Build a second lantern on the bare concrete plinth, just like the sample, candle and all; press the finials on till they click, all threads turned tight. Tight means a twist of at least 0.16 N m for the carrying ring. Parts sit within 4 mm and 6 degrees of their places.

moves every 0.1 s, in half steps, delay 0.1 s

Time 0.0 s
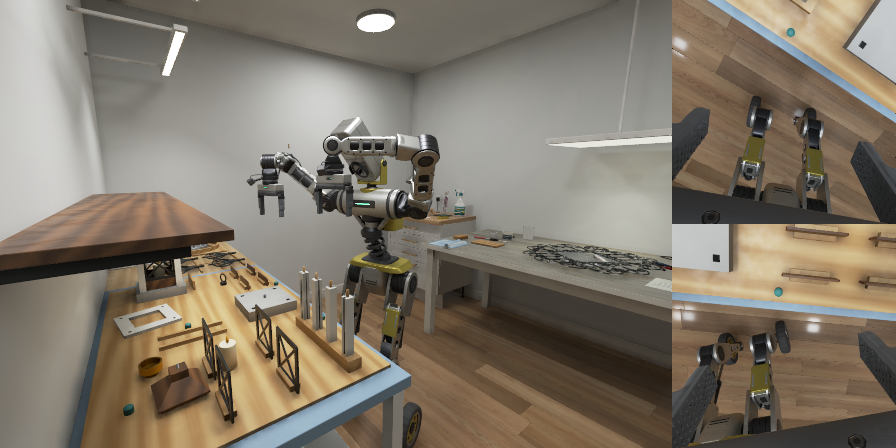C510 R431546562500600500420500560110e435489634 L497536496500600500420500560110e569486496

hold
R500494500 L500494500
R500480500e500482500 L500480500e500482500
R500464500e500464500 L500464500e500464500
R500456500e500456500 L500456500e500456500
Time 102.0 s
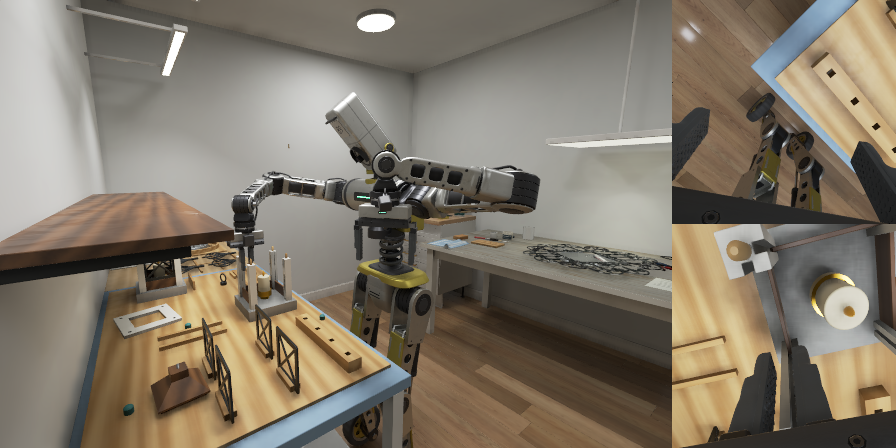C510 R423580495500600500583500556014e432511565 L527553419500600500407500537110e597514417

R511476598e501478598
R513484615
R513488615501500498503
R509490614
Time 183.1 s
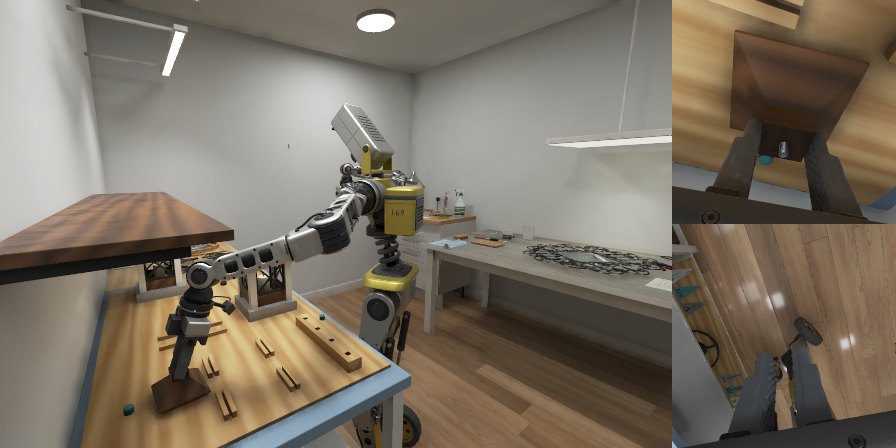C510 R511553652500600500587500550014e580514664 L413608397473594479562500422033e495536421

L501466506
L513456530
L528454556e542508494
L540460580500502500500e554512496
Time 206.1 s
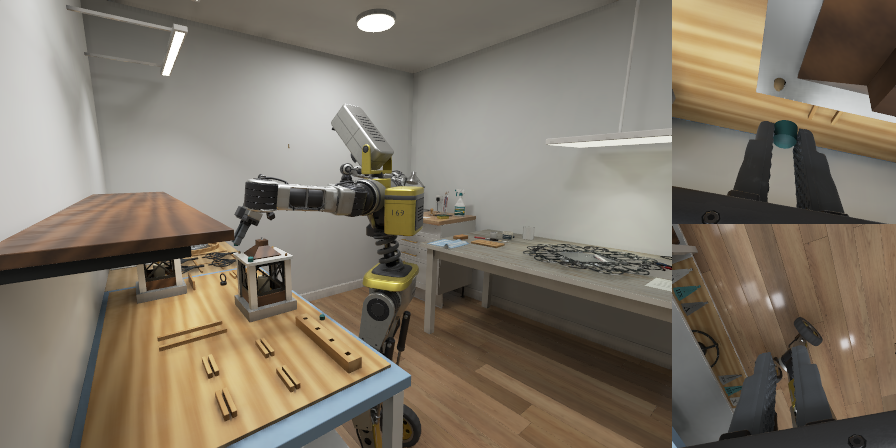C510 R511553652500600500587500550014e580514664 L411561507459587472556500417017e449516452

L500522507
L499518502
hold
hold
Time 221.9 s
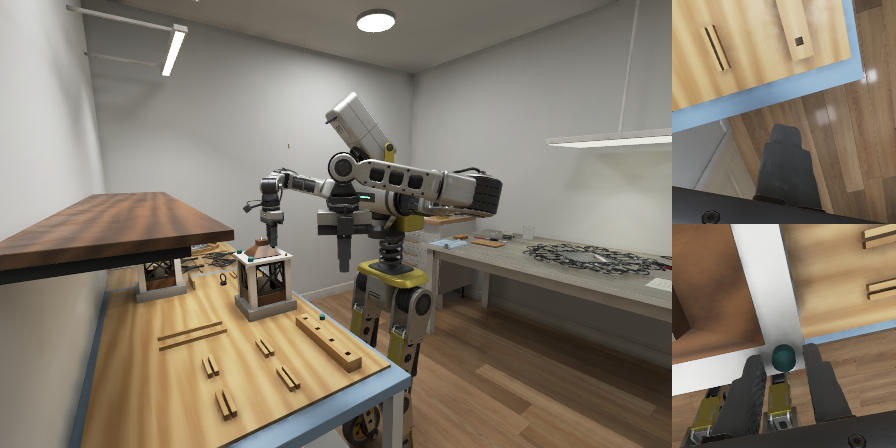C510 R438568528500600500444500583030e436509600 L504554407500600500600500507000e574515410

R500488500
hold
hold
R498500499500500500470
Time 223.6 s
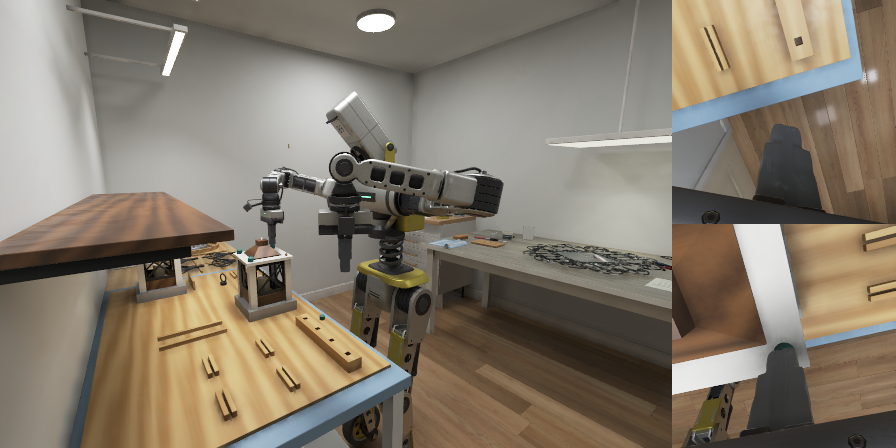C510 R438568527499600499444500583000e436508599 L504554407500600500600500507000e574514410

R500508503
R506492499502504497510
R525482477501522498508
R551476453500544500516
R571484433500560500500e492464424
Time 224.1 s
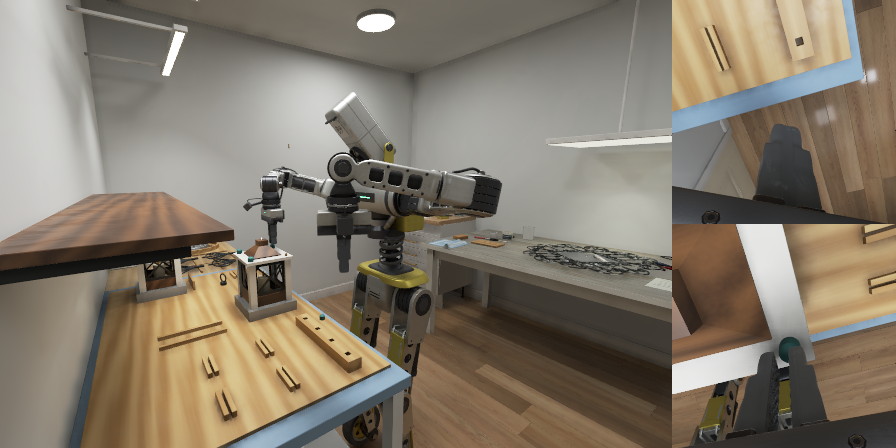C510 R440566525500600500451500587009e435507597 L504554407500600500600500507000e574515410

R580496425500568500512e496462406
R582504424500572500500e501468400
R581510426498574499507e508474400
R575522431498570499500
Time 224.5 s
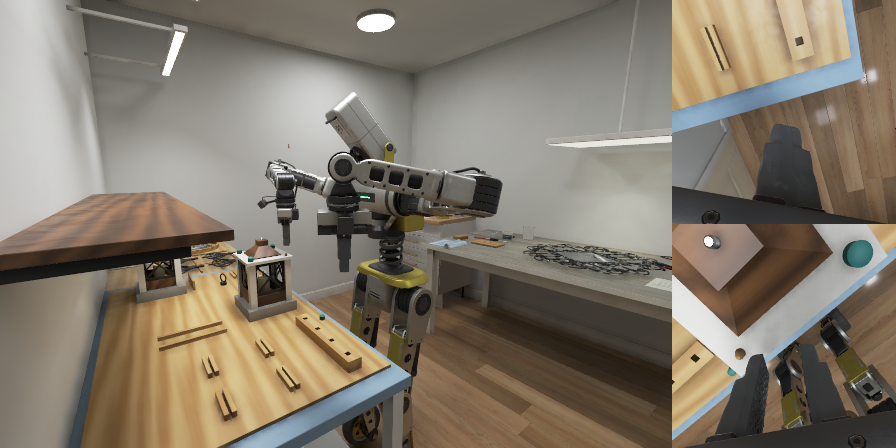C510 R457564510500600501498499600026e434499577 L504554407500600500600500507000e574514410

R567540435498564499500
R561562443498556499500
R553580450499550502503
R547594455499546502500
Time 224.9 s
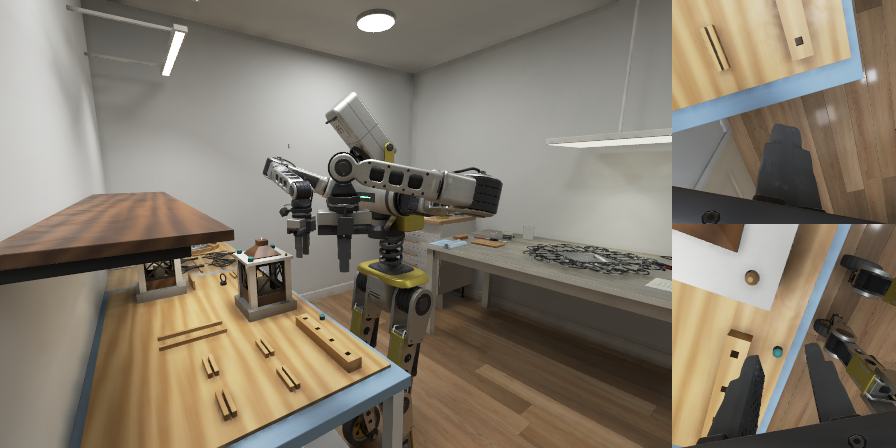C510 R472573496500600501544499590033e438498556 L504554407500600500600500507000e574514410

R544602458498544499500
R542604461498542499500e526550427
R538602463498540499500
R529588472499532502500
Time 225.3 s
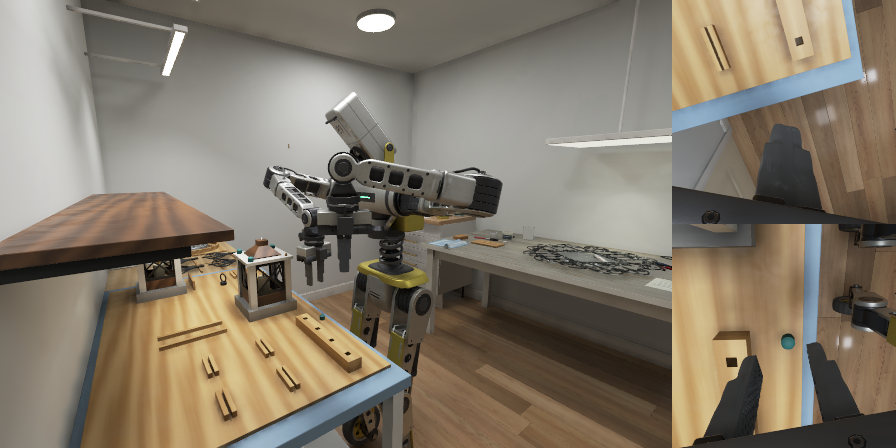C510 R482594487500600501572499570036e443508538 L504554407500600500600500507000e574514410

R519570482499522502500
R510548490
R502532497498504499500
hold
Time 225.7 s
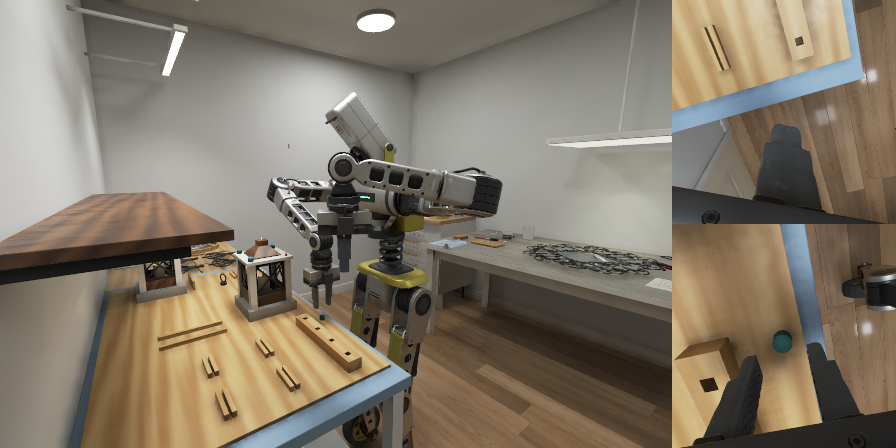C510 R487610482500600501583500556036e447518529 L504554407500600500600500507000e574514410

hold
R500500500
hold
R500502500
R497510500
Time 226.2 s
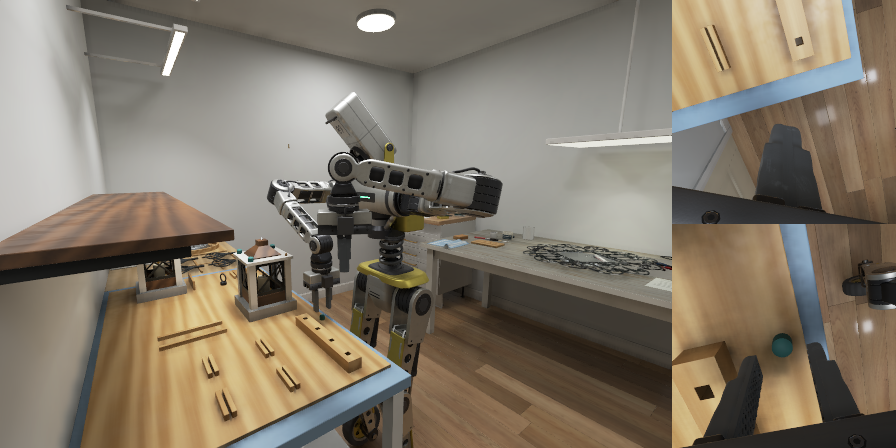C510 R487612482500600500583500556036e447520529 L504554407500600500600500507000e574515410

R497520500
R500528500
R500532500
R500528500
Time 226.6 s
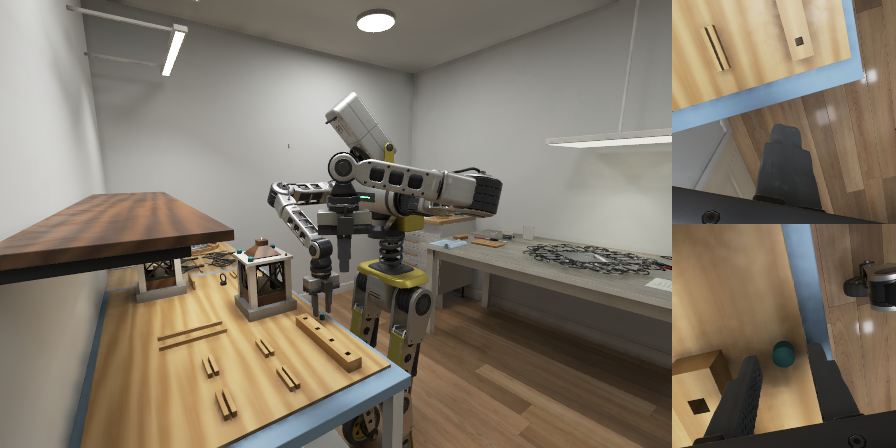C510 R487617482500600500583500556036e447522529 L504554407500600500600500507000e574515410

R500518500
R500508500
hold
hold
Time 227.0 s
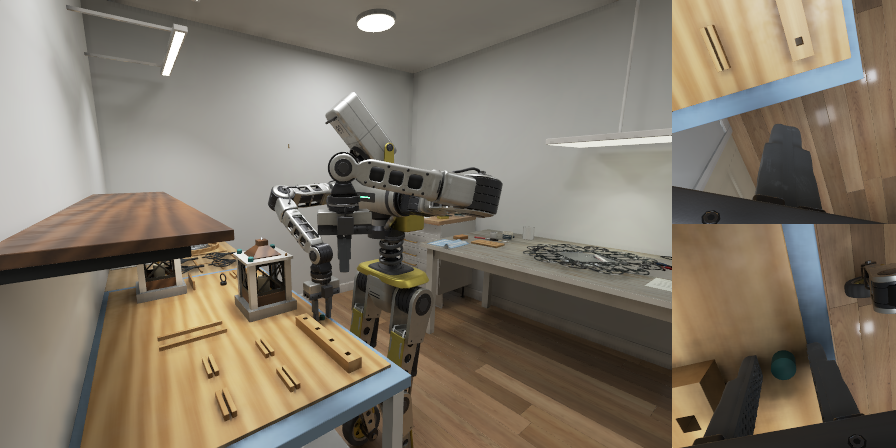C510 R486620482500600500583500556036e448525528 L504554407500600500600500507000e574515410

R500498500500500500464
hold
R500500500
hold
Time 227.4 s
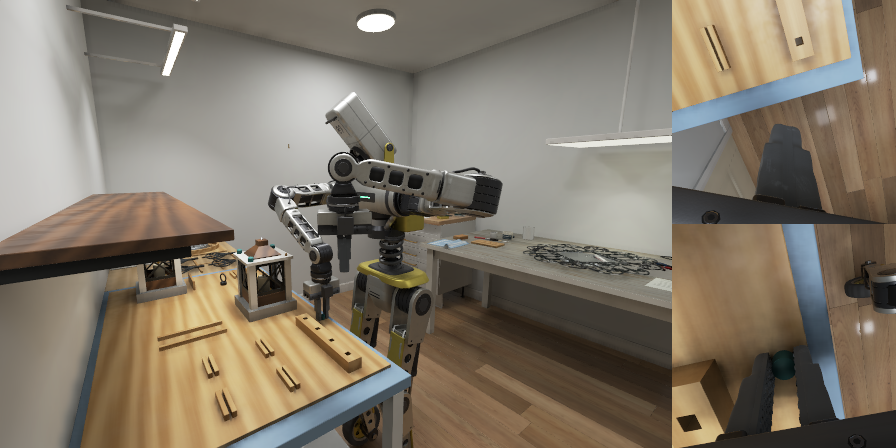C510 R486620482500600500583500556017e448525528 L504554407500600500600500507000e574515410

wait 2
R500484500
R497466500
R488440506
R479420514
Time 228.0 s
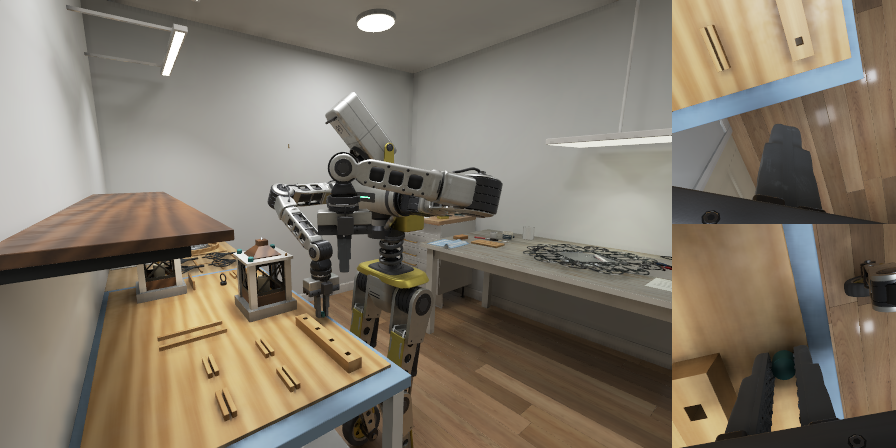C510 R486616482500600500583500556017e447523529 L504554407500600500600500507000e574515410

R469406521
R461400525
R457398527e478434561
R455398529e484436564
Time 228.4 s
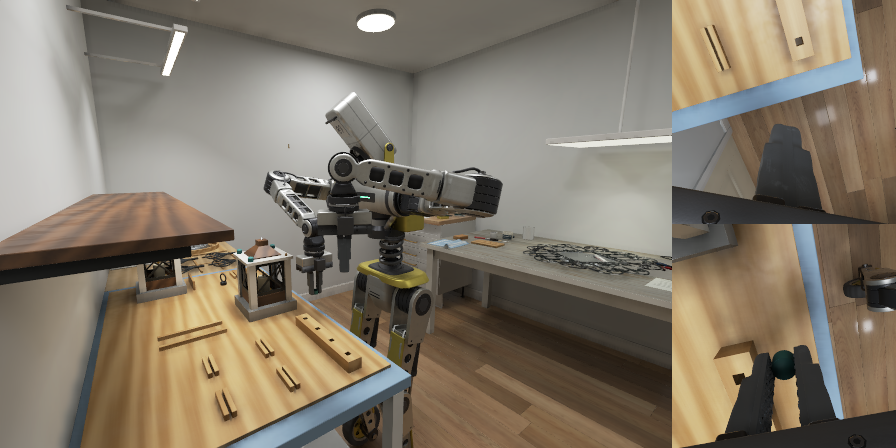C510 R480597486500600499583500556017e442510539 L504554407500600500600500507000e574515410

R457400527
R457404527
R457414527
R455428529
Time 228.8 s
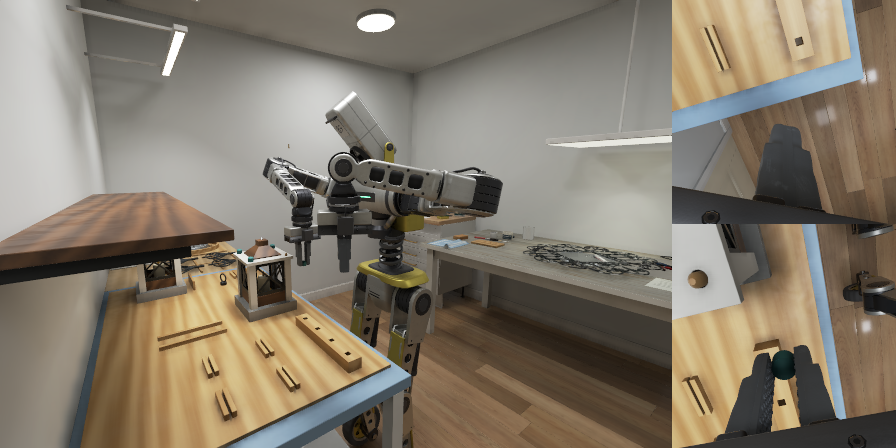C510 R470574492500600500583500556017e439498554 L504554407500600500600500507000e574514410

R446448534
R439468537
R454496528
R474516515
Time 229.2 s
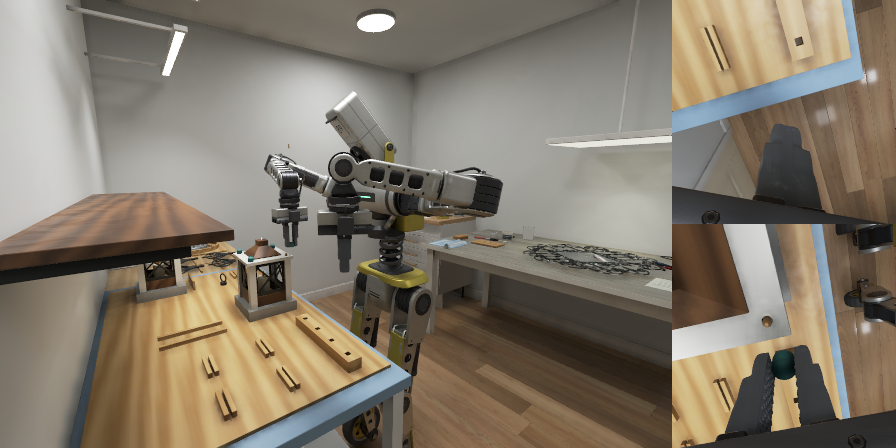C510 R459562500501600500583500556017e437494568 L504554407500600500600500507000e574514410

R491524506
R499522502
R500514500
hold
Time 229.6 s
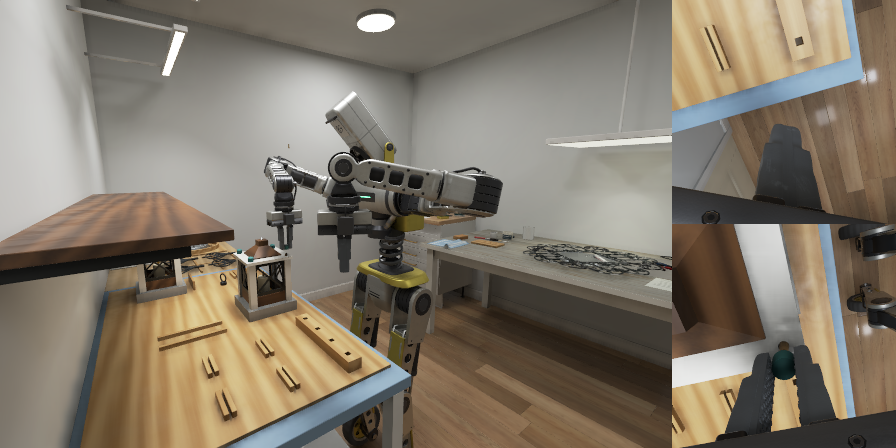C510 R455566502500600500583500556017e435497570 L504554407500600500600500507000e574514410

hold
hold
R500508500
R500518500e501500496
R500520500
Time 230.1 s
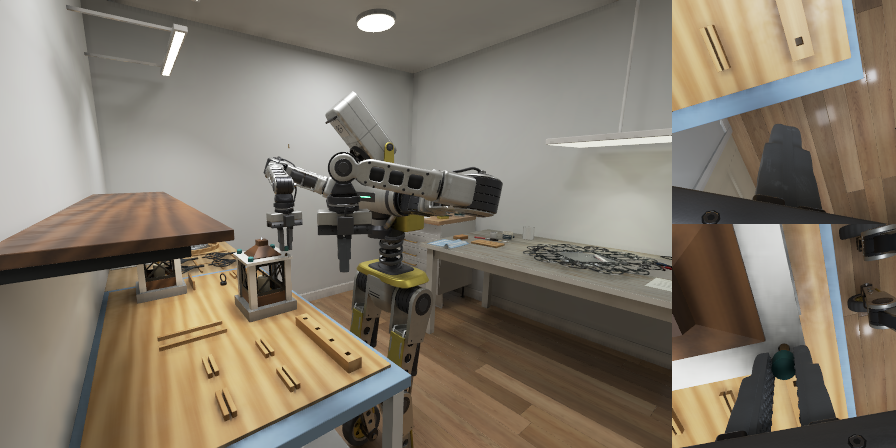C510 R455567502500600500583500556017e435497570 L504554407500600500600500507000e574514410

R500516500
R500510500
hold
hold
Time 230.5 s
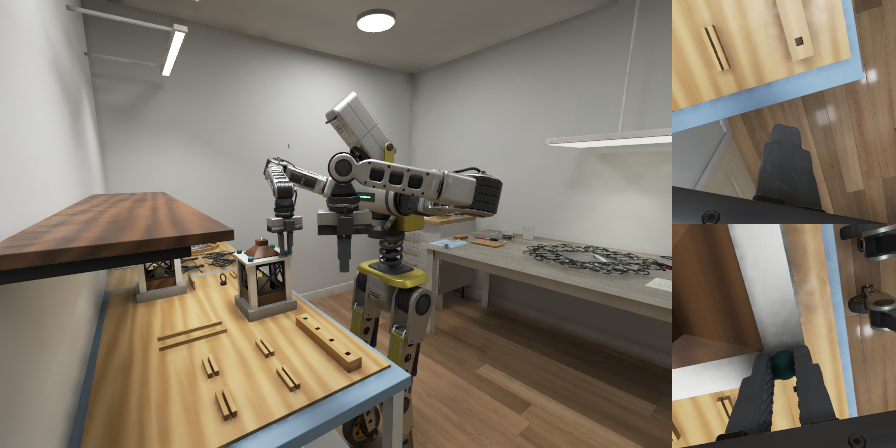C510 R455571502500600500583500556017e435498569 L504554407500600500600500507000e574514410

hold
R500500500500500500513
hold
hold
hold
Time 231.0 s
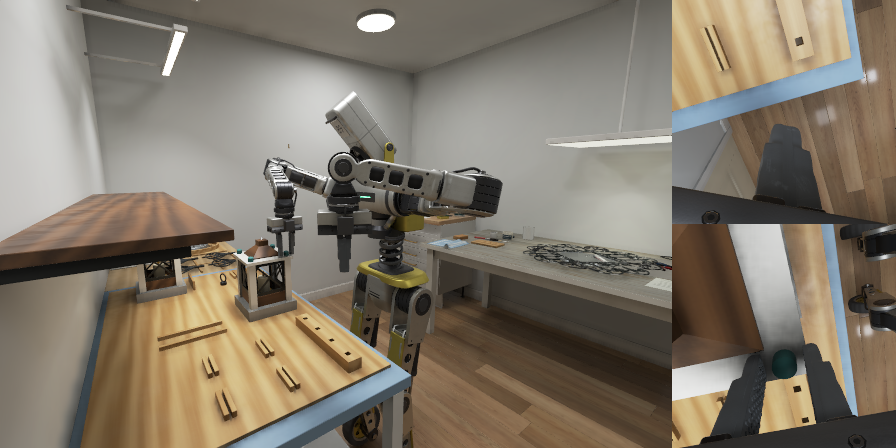C510 R455571502500600500583500556030e435498569 L504554407500600500600500507000e574514410

R500494500
R500482500
R500476500
R499478502
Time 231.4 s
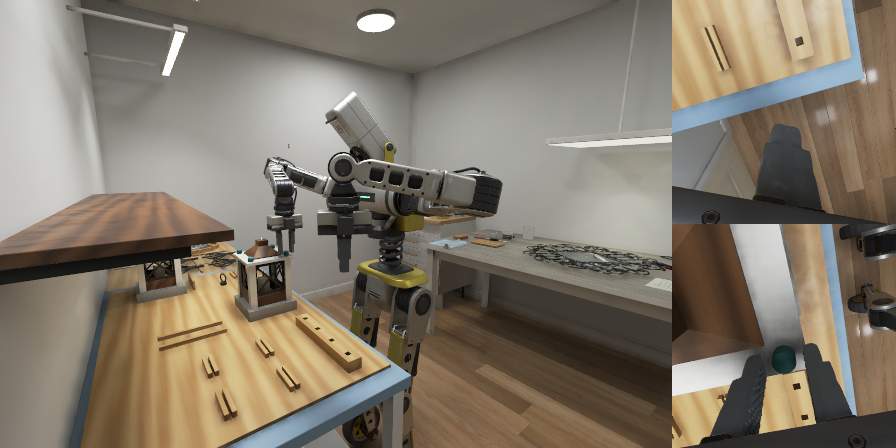C510 R455569502500600500583500556030e435497569 L504554407500600500600500507000e574514410

R499486502
R500494500
hold
hold
R500500500500500500470
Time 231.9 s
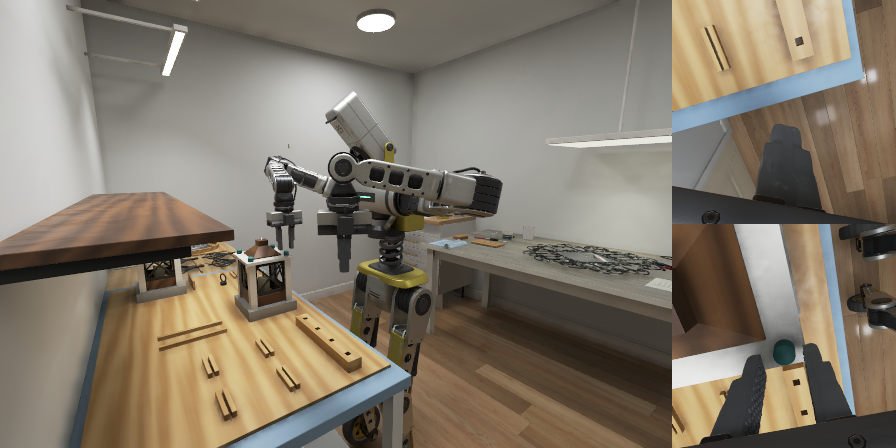C510 R455566502500600500583500556030e436496570 L504554407500600500600500507000e574514410

hold
hold
hold
R500504500
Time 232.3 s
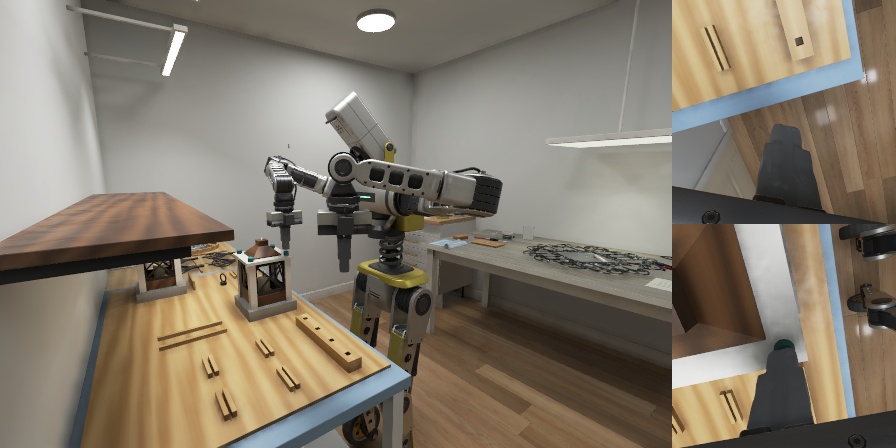C510 R455566502500600500583500556000e436496570 L504554407500600500600500507000e574514410

R500510500
R500516500
R500516500
R500518500
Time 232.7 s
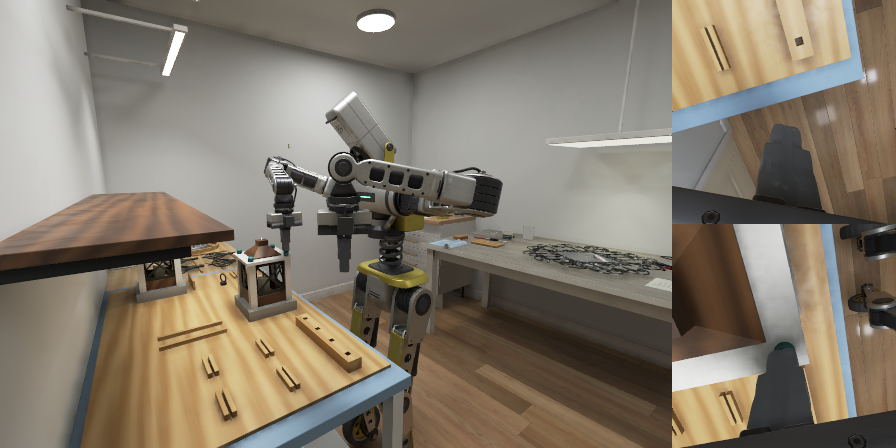C510 R455567502500600500583500556000e436497570 L504554407500600500600500507000e574514410

R499524502
R499524502
R500524503
hold
hold
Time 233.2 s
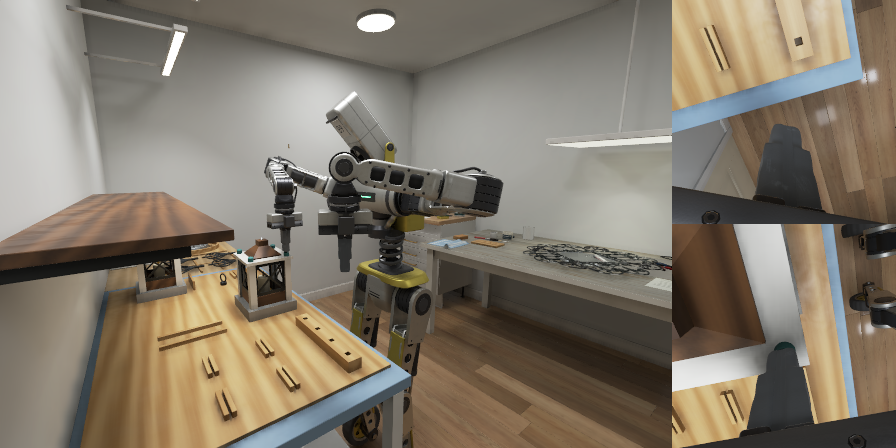C510 R455568502500600499583501556000e435497570 L504554407500600500600500507000e574514410

R500510503
R497494508503500500510
R484480528500496500506
R470468553500494500500
R456470577500490500507e503498588
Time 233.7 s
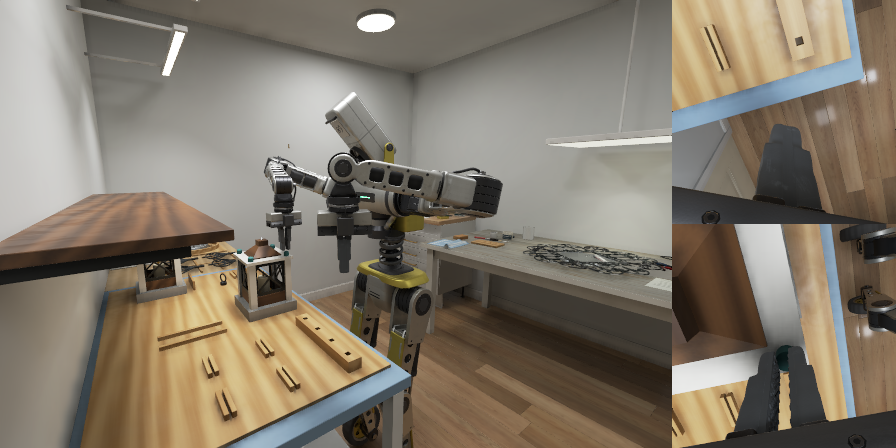C510 R454566504500600500582500557002e435497573 L504555407500600500600500507000e574515410

R447480590500488500511e509508604
R441486594500488500500e513520605
R440488592500486500504e518526602
R434490590502486501500
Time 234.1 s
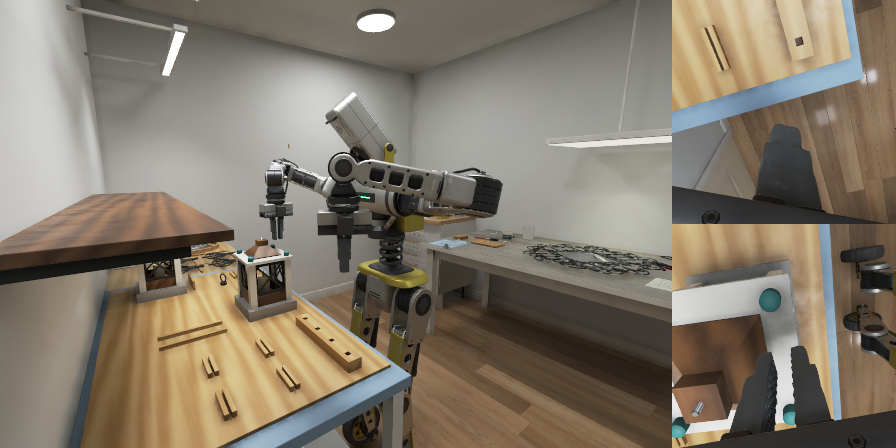C510 R443561523500600499577500563013e437499595 L504554407500600500600500507000e574515410

R427494586503488500505
R418496578503488500500
R413502572502486501504
R410514562502486501500
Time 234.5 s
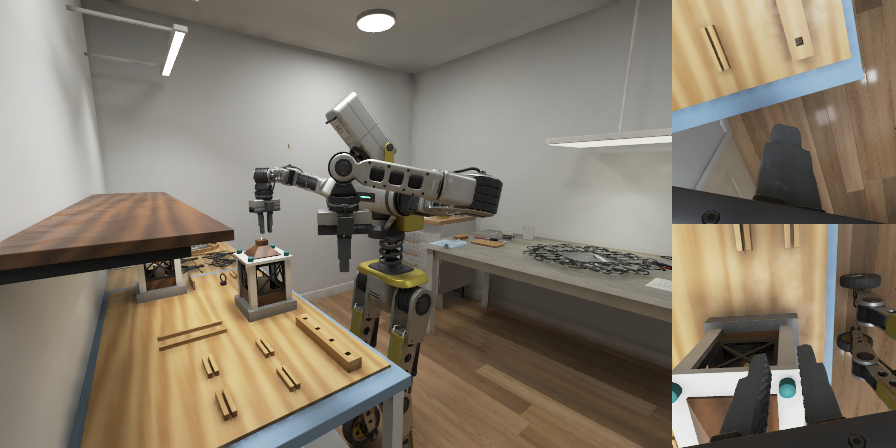C510 R427559541500600500571500571022e442506612 L504554407500600500600500507000e574514410

R409530554502488501500e505516514
R415546543500490500500e499512502
R419558531500490500500
R421570525502490501500
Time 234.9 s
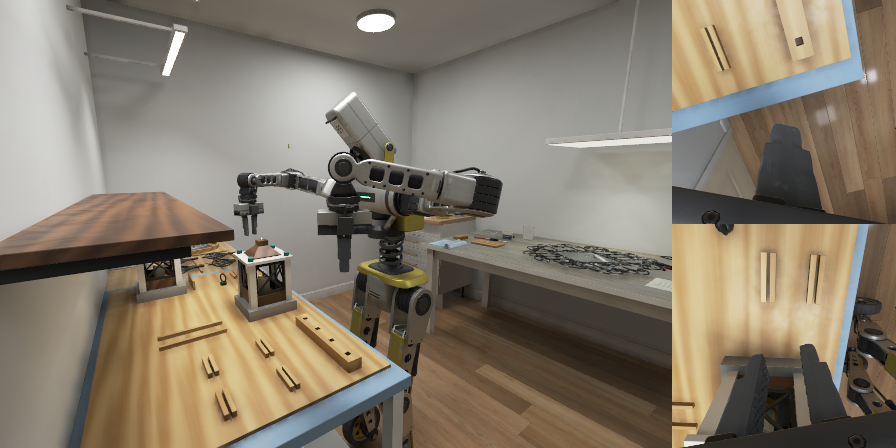C510 R408565553501600500564500577026e444510616 L504554407500600500600500507000e574515410

R421578521500490503503
R421582518500490503500
R422584516500490503500
R425582516500492503500
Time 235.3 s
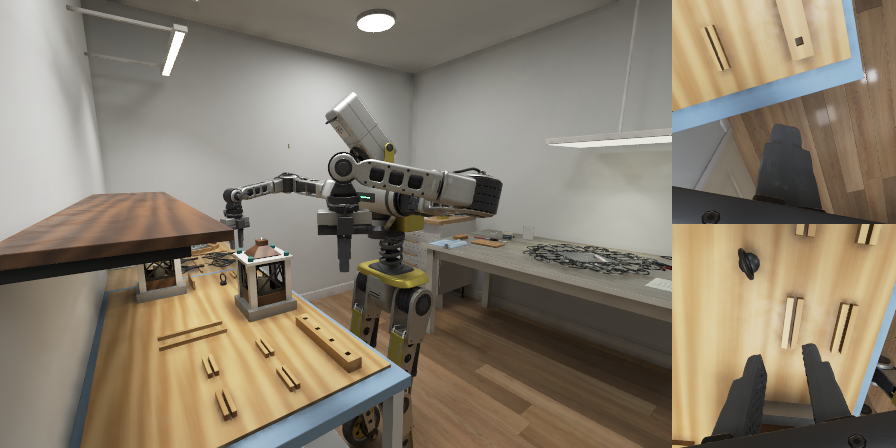C510 R391581559501600500558500582029e439515611 L504554407500600500600500507000e574515410

R429576514499492502500
R447566510499494502500
R466556505500496503500
R483540499
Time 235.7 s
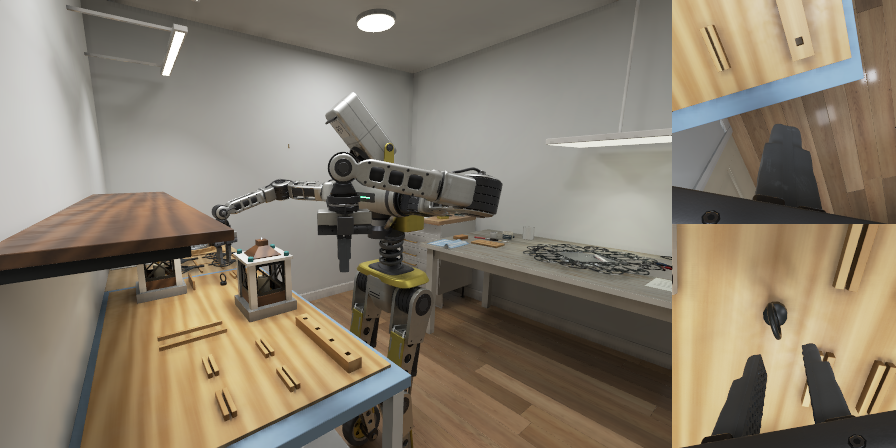C510 R377598562501600500553500585029e434522600 L504554407500600500600500507000e574515410

R494526498
R498512499500500500500
hold
hold
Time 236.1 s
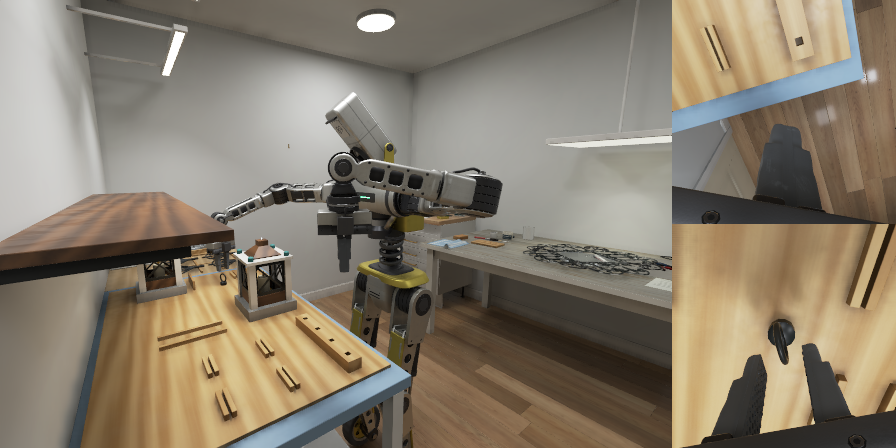C510 R375604563500600500552500586029e433525597 L504554407500600500600500507000e574515410

hold
R498514499
R497530498
R498542496e498516483
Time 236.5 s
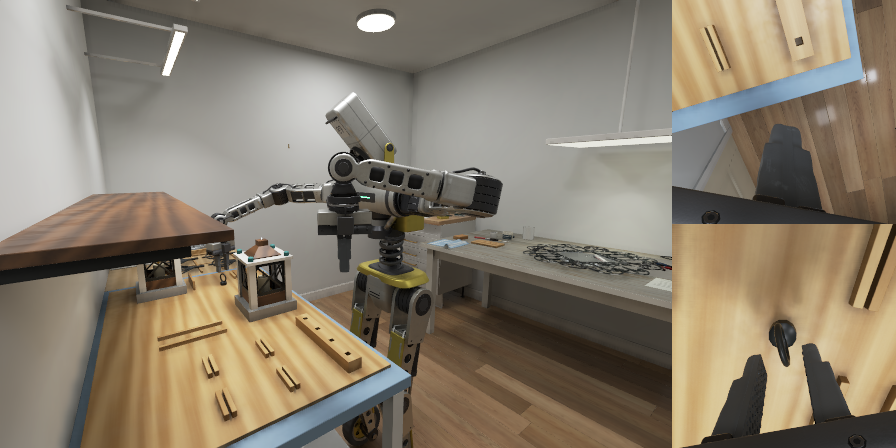C510 R375606562500600500552500586029e433526597 L504554407500600500600500507000e574515410

R500546500e496516482
R500538500
R500524500
R501510498
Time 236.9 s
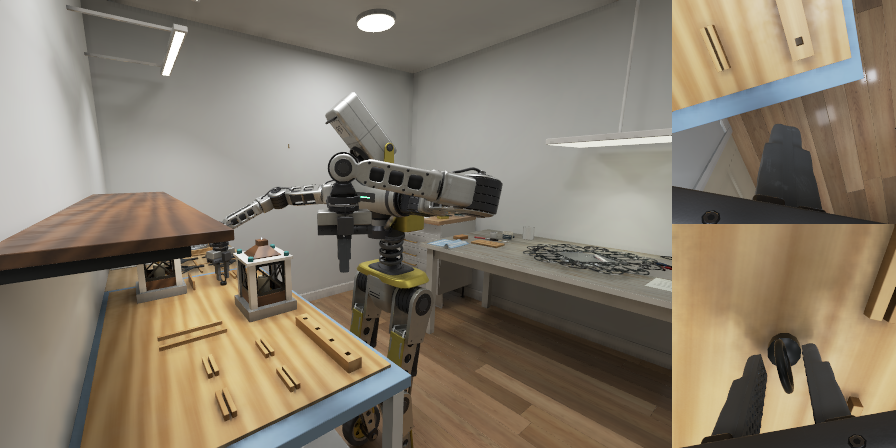C510 R375615562500600500552500586029e432529593 L504554407500600500600500507000e574515410

R500502500
R500500500500500500471
hold
hold
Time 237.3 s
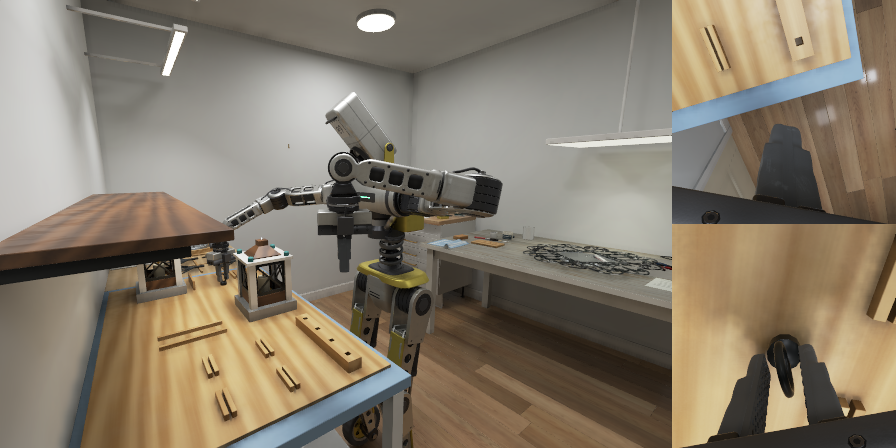C510 R375615562500600500552500586008e432530592 L504554407500600500600500507000e574515410

hold
hold
hold
R500484500
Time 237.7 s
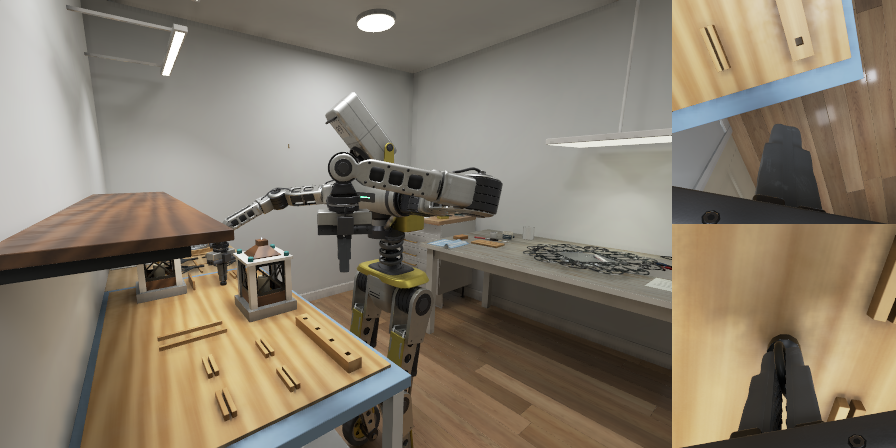C510 R375616562500600500552500586006e432530592 L504554407500600500600500507000e574515410

R501464498
R514440488500502500500
R529424472500506500500
R544414458500508500500
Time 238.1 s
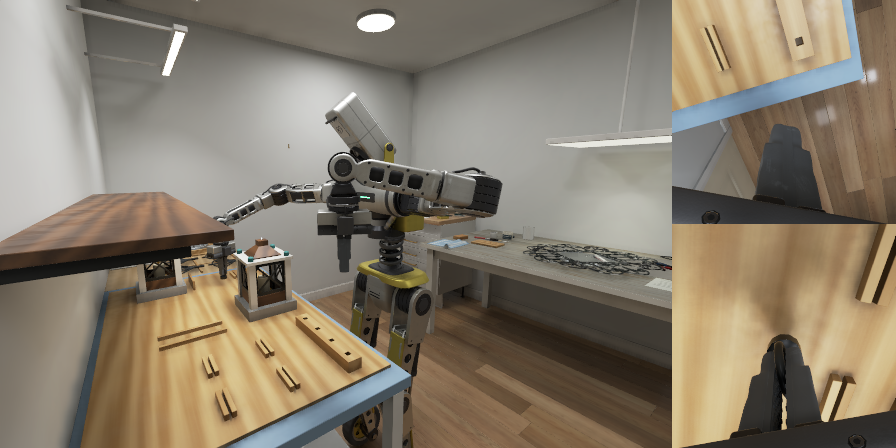C510 R377606560500600500553500585005e433526595 L504554407500600500600500507000e574515410

R555412451500510500500
R557412448501510498500
R557412445500510497500
R557410445498512499500e506456499
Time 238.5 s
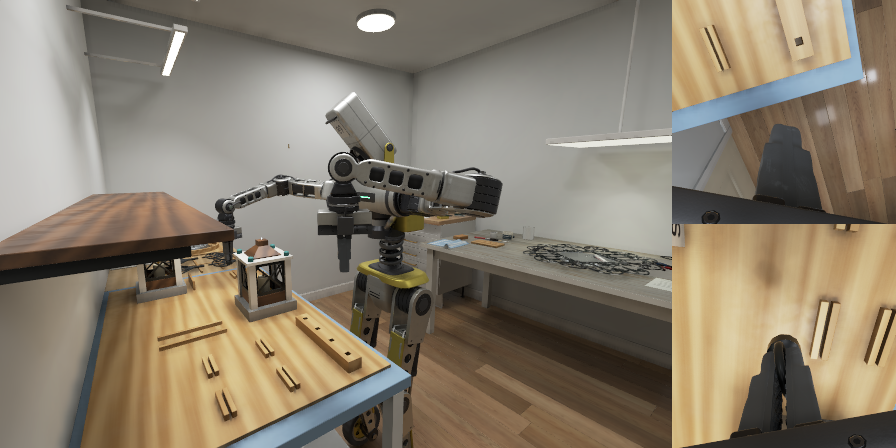C510 R388586549499600500559500581005e435516601 L504554407500600500600500507000e574515410

R558410446500512500500
R558412446501510498500
R557412445500510497500
R557412445500510497500
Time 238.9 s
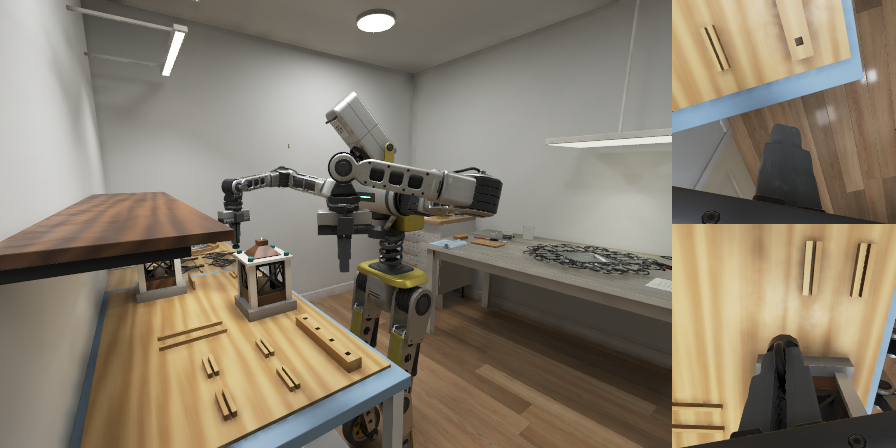C510 R401567537500600500565500576005e436507600 L504554407500600500600500507000e574514410

R558414446500510500500
R558424446500510500500
R559436442500512500500e505460461
R568454434501514498500e506458452
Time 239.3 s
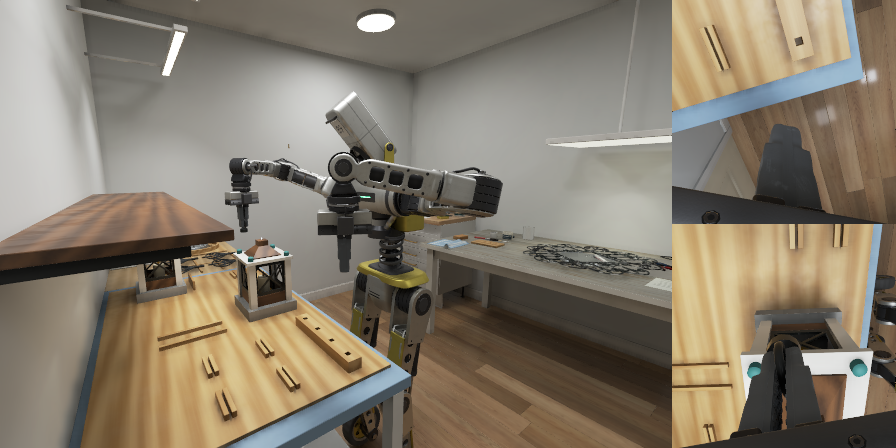C510 R414549525500600500571500570005e437499595 L504554407500600500600500507000e574514410

R577468425500514500500e505464444
R574484428498512499500e504474445
R562496442498510499500
R540512460498508499500
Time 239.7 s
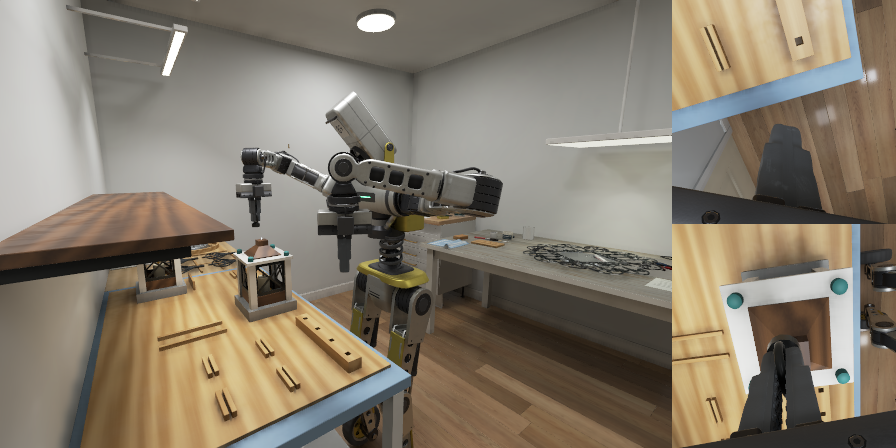C510 R429543510500600500578500563005e438491583 L504554407500600500600500507000e574514410

R521522479
R509524492
R502522497
R500514500
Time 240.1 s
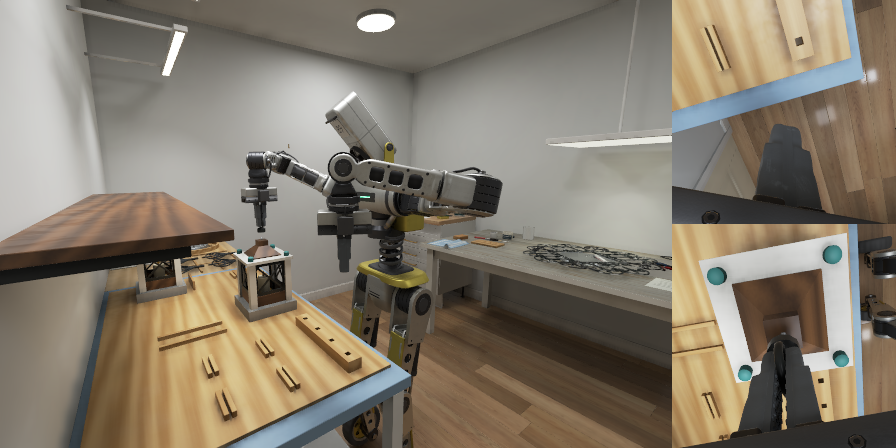C510 R434547506500600500579500561005e438491578 L504554407500600500600500507000e574514410

hold
hold
hold
R499508502
R499518502500502500500
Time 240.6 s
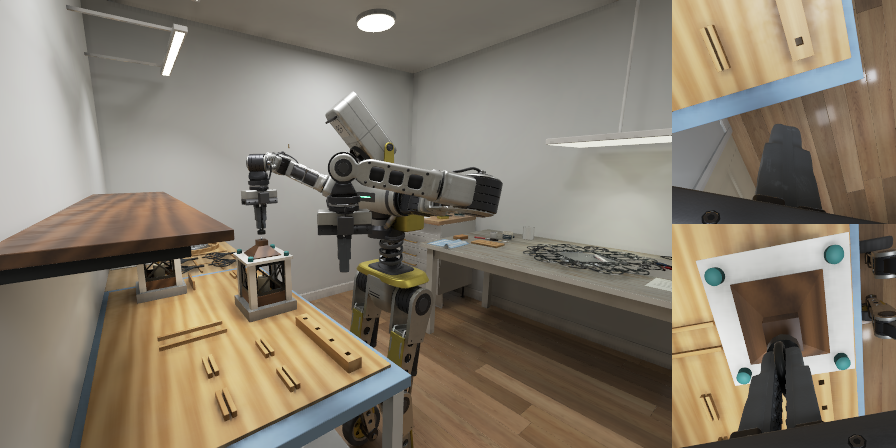C510 R434549506500600500579500561005e437492578 L504554407500600500600500507000e574514410

R499522502
R500518500
R500510500
hold
